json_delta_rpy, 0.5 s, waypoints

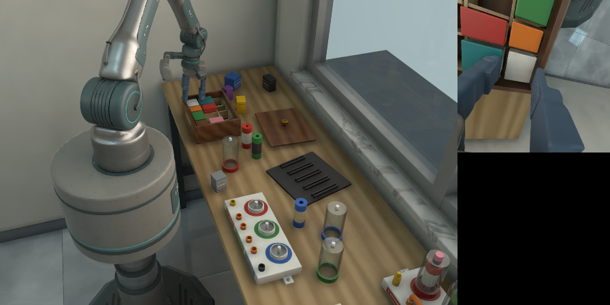R 209 493 91, -17 -5 -98, -96 -21 18, 49. Base. Camera 249 -1014 1000, 6 78 -62, 100 -9 -1

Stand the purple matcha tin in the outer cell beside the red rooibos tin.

{"arm": {"position": {"x": -2.0, "y": -0.3, "z": 0.6}, "rotation": {"roll": 0.1, "pitch": -0.1, "yaw": 0.0}, "grip": 0.55}, "base": {"forward": 0.2, "left": -0.2, "turn_left": 0.0}}
